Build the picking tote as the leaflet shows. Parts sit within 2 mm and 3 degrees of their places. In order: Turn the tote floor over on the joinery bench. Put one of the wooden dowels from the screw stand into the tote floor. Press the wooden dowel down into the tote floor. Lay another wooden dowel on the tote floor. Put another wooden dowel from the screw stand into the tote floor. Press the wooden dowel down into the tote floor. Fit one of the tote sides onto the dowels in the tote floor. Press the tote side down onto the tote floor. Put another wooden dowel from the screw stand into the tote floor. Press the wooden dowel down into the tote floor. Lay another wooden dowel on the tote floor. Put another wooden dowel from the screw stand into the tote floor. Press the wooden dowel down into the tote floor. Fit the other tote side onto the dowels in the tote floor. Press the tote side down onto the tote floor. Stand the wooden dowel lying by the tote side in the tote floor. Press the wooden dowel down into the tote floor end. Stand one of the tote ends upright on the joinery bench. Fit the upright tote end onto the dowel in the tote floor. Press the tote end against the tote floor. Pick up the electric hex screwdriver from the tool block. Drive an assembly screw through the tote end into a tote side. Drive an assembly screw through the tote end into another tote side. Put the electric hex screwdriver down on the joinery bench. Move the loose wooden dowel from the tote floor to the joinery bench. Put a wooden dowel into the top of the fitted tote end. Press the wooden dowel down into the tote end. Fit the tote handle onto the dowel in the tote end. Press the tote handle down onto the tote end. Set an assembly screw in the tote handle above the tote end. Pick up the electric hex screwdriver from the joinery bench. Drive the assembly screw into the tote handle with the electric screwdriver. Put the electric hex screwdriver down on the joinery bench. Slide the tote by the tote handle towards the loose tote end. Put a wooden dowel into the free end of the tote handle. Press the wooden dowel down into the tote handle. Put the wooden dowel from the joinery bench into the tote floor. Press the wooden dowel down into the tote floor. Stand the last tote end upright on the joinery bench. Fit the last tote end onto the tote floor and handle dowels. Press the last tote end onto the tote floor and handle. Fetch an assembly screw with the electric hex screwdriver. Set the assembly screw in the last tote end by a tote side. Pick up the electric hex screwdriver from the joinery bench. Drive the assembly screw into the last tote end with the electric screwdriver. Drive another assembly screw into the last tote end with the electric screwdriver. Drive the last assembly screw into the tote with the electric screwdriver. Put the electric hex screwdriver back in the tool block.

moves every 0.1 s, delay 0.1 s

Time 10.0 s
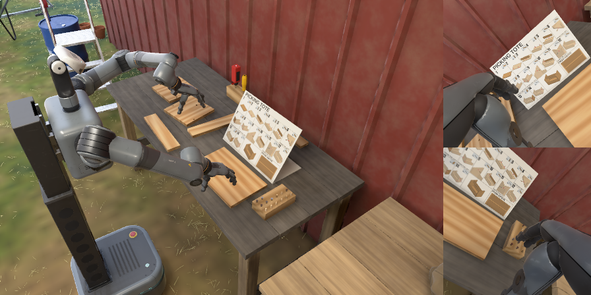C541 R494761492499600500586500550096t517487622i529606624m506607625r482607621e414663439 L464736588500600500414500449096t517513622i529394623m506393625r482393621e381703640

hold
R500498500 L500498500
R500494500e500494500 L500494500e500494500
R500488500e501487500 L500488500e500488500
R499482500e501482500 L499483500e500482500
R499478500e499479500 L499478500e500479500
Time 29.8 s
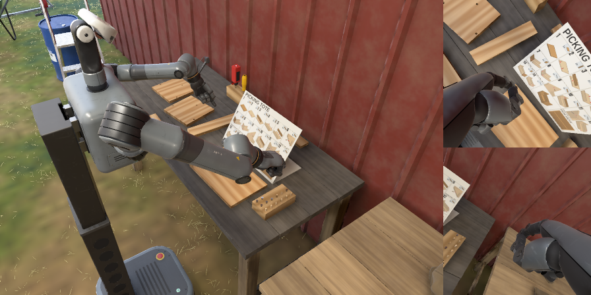C541 R538710452515599505588484545000t535577595i529610621m506540565r487538559e451617399 L489741600563554445514422439000t535423594i530390621m506459565r487463560e372705606

R507517509497499489500e518502503 L502552500e499515490
R508523512495498487500e529508502 L501550500e501514490
R510529515493498485500e541518500 L499550500e502516489
R512534519492498484500 L499550499e503516488
R513536521492497484500 L500550499
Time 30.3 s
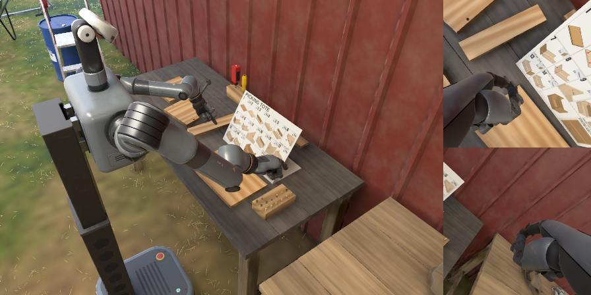C541 R543720458535594499582470548000t535577595i529610621m506540565r487538559e463620400 L490766600563555444514422439000t535423594i530390621m506459565r487463560e373712601

R514535520492497485500 L501550500
R512530518493499488500 L500549499
R510525518495500490500 L499545499
R508521521495500492500 L498528500
R508518523496501494500 L499509501
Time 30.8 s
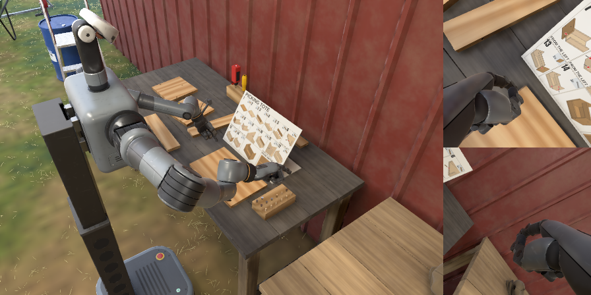C541 R550738468556582488572458556000t535577595i529610621m506540565r487538559e479660389 L490793599563555444514422439000t535423594i530390621m506459565r487463560e378721594

R507514525497502496500
R507512525498503498500
R506510526498504500500
R505507527499505501500
R504504529500506502500
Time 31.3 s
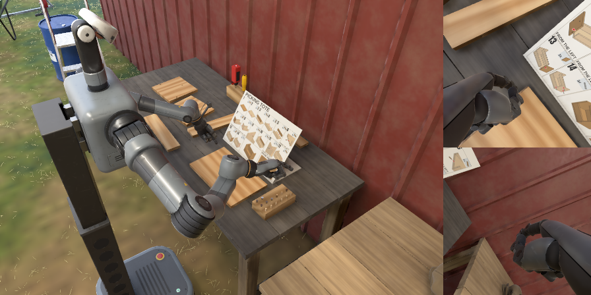C541 R554745481560577480572458555000t535577595i529610621m506540565r487538559e483688395 L490796600563555445514422439000t535423594i530390621m506459565r487463560e378722593

R503501530501507504500
R503498531502508506500
R503496532503509507500
R502493532504509508500
R501491532504510509500
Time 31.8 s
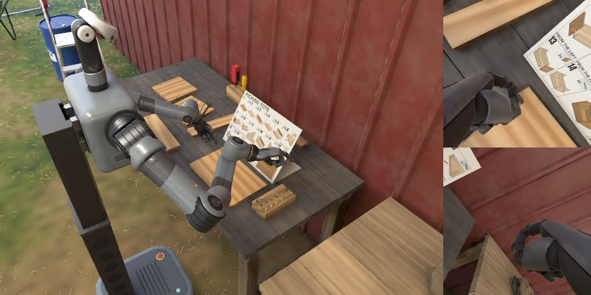C541 R556746499548584474584465541000t535577595i529610621m506540565r487538559e491706416 L490796600563555445514422439000t535423594i530390621m506459565r487463560e378722593

R500490533504510510500e515510541
R500490533504510510500
R501490533504510510500
R501491532504510510500
R501491532504510510500
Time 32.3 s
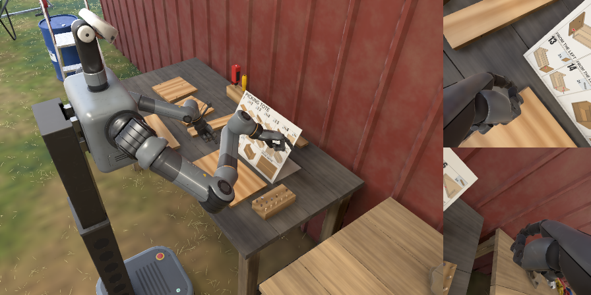C541 R555741515528592473595478524000t535577595i529610621m506540565r487538559e497710434 L490796600563555445514422439000t535423594i530390621m506459565r487463560e378722593

R501491532505511510500e509493542
R501490532505511509500e509489541
R501490531504510509500e505489541
R501491532504510510500
R501492532505510510500
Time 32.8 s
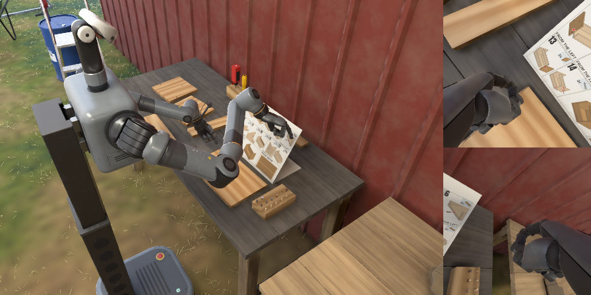C541 R555737533505597477600496503000t535577595i529610621m506540565r487538559e500707458 L490796600563555445514422439000t535423594i530390621m506459565r487463560e378722593

R500494531505511510500
R500496528505511509500
R500499525506511509500
R499502521506511509500
R498506517506510508500
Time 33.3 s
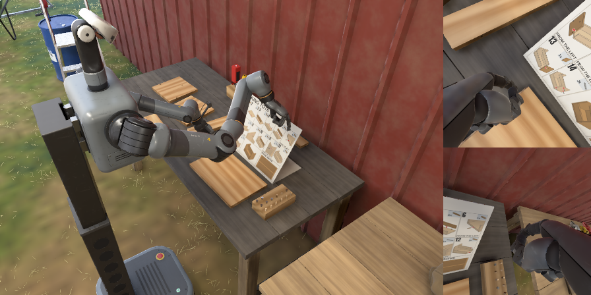C541 R554734550482597487597516483000t535577595i529610621m506540565r487538559e498699480 L490796600563555445514422439000t535423594i530390621m506459565r487463560e378722593

R497509514506510508500
R497513509506511507500
R497516506506511507500
R496520502506510506500
R495522498506510506500
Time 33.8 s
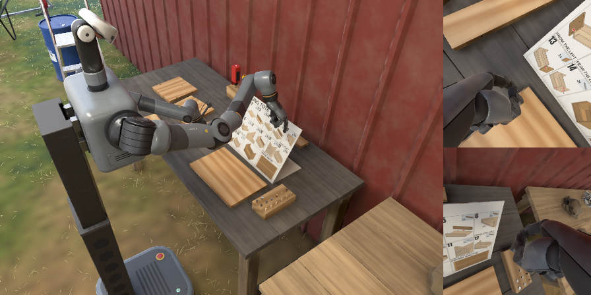C541 R552740557466594502588533466000t535577595i529610621m506540565r487538559e495695489 L490796600563555445514422439000t535423594i530390621m506459565r487463560e378722593

R495527493506510505500e502513486
R494530491507510505500e503516480
R493534487507510505500e499523478
R492537484507511505500
R492539483507511505500
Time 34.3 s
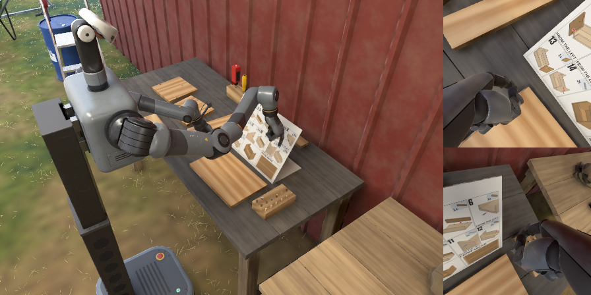C541 R548755554459589521576546455000t535577595i529610621m506540565r487538559e494703482 L490796600563555445514422439000t535423594i530390621m506459565r487463560e378722593

R492539483508511505500
R491540483508511505500
R491540483507512505500
R491540483507512504500
R491540484507511504500
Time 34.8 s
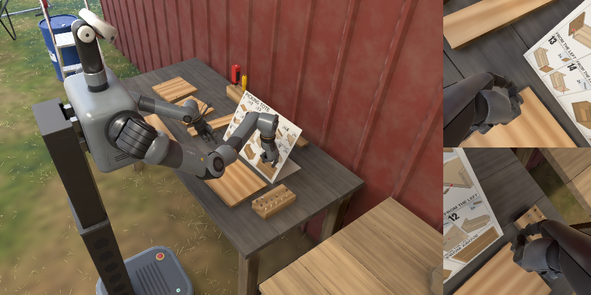C541 R544777546457580542560560447000t535577595i529610621m506540565r487538559e488718470 L490796600563555445514422439000t535423594i530390621m506459565r487463560e378722593

R491541483507511505500
R491537485507510505500
R494523490505506503500
hold
hold
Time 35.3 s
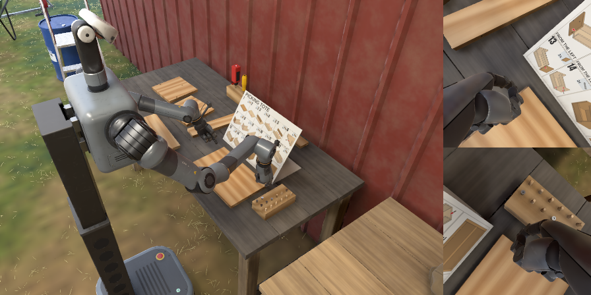C541 R539796538460570559545571446000t535577595i529610621m506540565r487538559e481726463 L490796600563555445514422439000t535423594i530390621m506459565r487463560e378722593

hold
R500509501 L501509500500500499500
R501518501 L502516499
R501520502 L503518498501500499500e507503496
R500518502 L503517499501500499500
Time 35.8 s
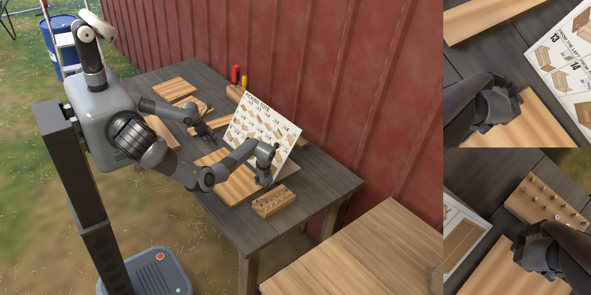C541 R540800539460570559545571446000t535577595i529610621m506540565r487538559e481726465 L490799599563554445513422439000t535423594i530390621m506459565r487463560e380723592

R498516502 L502515499
R498512502 L501511498
R499507501 L500506498
Ri500502499 L500505498
Li500498499
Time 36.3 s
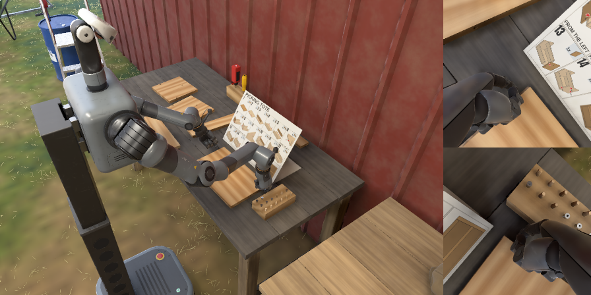C541 R540806540461571559546570446000t535577595i529608622m506540565r487538559e481724469 L491805599564554446512423438000t535423594i529391621m506459565r487463560e383724590

Ri500503498
Ri500504498 Li500496498
R497502503 L501502497
R496499505i500503499 L502500496
R494499508 L502499497
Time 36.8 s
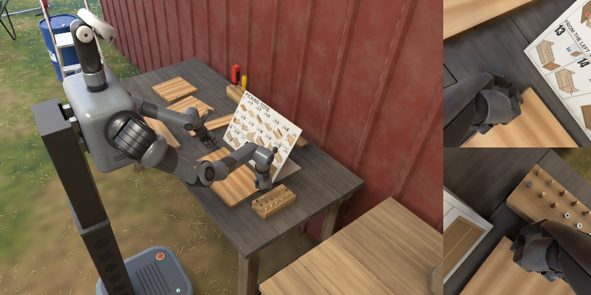C541 R539806540461572558546570445000t535577595i529609620m506540565r487538559e481724469 L491805599564555446513423437000t535423594i529391621m506459565r487463560e383724590

R492500511i500501500 L502498497i500498499
R490500512 L504498493
R490500512 L507498489
R493501509i500498501 L509499488i500501501
R495502506i499493504 L509500488i500504502
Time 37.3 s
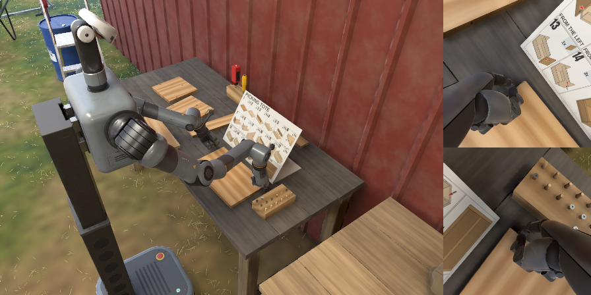C541 R536805544462572558546570445000t535577595i530617617m506540565r487538559e480724471 L493804596564555446513423438000t535423594i530386618m506459565r487463560e383725589

Ri499490505 L508501490i499508504
Ri499488506 Li499510505
Ri498485506 L505502493i499512506
R497502504i499487505 L504501493i499513506
R496499504i499487506 L504498493i498516507
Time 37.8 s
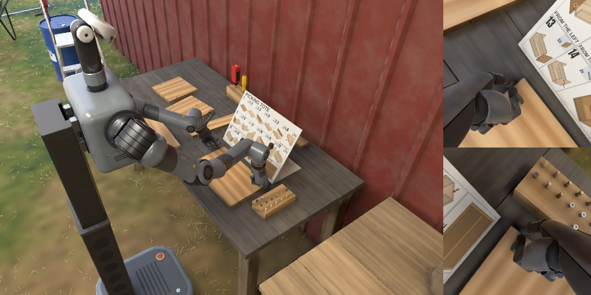C541 R536805545462572558546569444000t535577595i531620616m506540565r487538559e479724471 L495804595564556448515424437000t535423594i531380616m506459565r487463560e385726588

R495495504503499501500i499487506 L503495493498502497500i498517507
R495490504503499500500i498485507 L502491493i498518507
R495486504504499499500i498482507e499504487 L502486492499501496500i498517506
R494480503505499498500i498480508 L501479491500501495500i498518506
R493475502505499497500i498479508 L501475491501502494500
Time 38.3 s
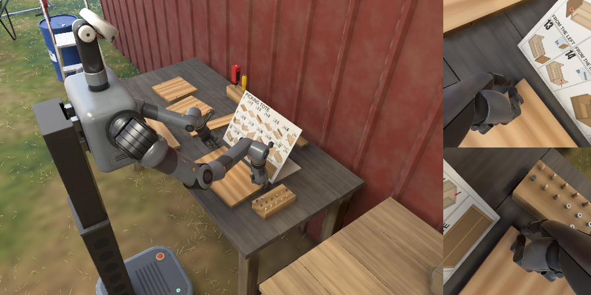C541 R536802544463572559547569445000t535577595i531621616m506540565r487538559e479726467 L494801594565555448514424436000t535423594i530382617m506459565r487463560e382726589

R492472503505499497500i498478508 L501472491502502493500i498519507
R492470504506498497500i498477508 L501470491502502493500i498519507e485496505
R492468504506498496500i498476508 L500468491502502493500i498520507e485494505
R492467503506498496500i497475508 L500467490502502492500i498521507e484496503
R492468503507498495500i497475508 L500468490502503491500i498522507
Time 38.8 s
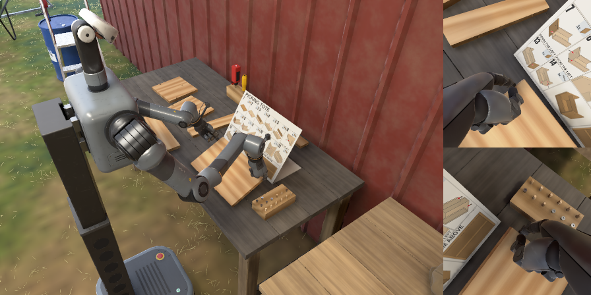C541 R534788543469572563553568448000t535577595i530617617m506540565r487538559e475731457 L492787593569554452508428431000t535423594i530383617m506459565r487463560e373724590

R490469502507498495500i497474508 L499469489502503491500i498523508
R482470497507498495500i497473507 L492470484503503491500i498524508
R473472491508498495500i497472507e481508472 L483473478503503491500i497525508
R466475485507498496500i497471507 L475475471502503492500i497527508
R461477482506497497500i497471507 L471477468500503493500i497528507
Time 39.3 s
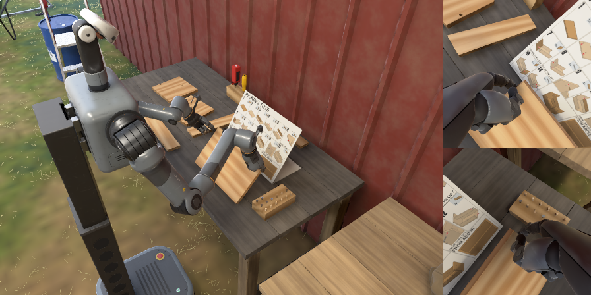C541 R529772538478569569560565454000t535577595i530614619m506540565r487538559e469735445 L487772590575550456500434425000t535423594i530385619m506459565r487463560e361723589

R459482482i497471507 L469482466499503495500i497528507e465492489
R458487482i497471506 L470487466i497528507
R458493483i497471506 L471492466i497529506
R459497483i497470506 L471496466
R460500484e473498474 L471500466i497528506e472489484
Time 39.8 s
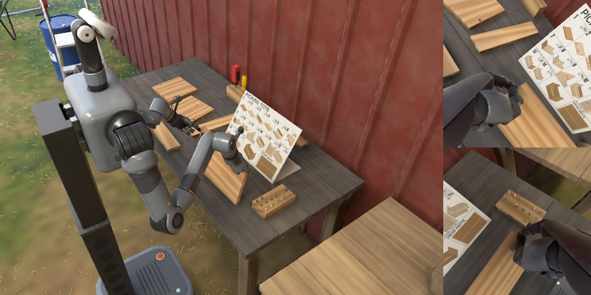C541 R512763524482568571563563455000t535577595i530612620m506540565r487538559e454737430 L468764577577548459498437422000t535423594i530389620m506459565r487463560e342719580

R461503485i497470506e473495474 L473502467e474488485
R463506487e472494477 L477504469e477489484
R466508489i497469506e473493479 L480507471e479490483
R468511492e475492481 L482509474e482491484
R471512494e477491483 L485510475e485491486
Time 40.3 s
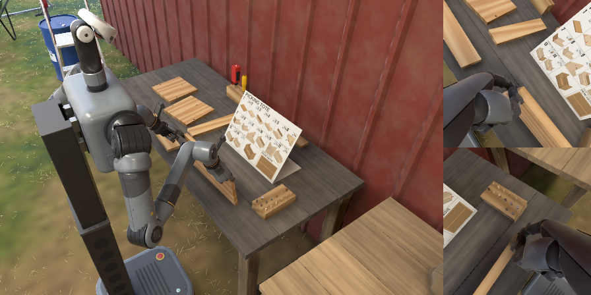C541 R495763512483569571564562455000t535577594i530611620m506540565r487538559e439734415 L452765564577548459498437422000t535423594i529391621m506459565r487463560e326713569

R474513496i497468506 L488510477
R478512499 L492510480i498525505
R484509504 L499506486i498524505
Rt500499501i497467506 L505503490
hold
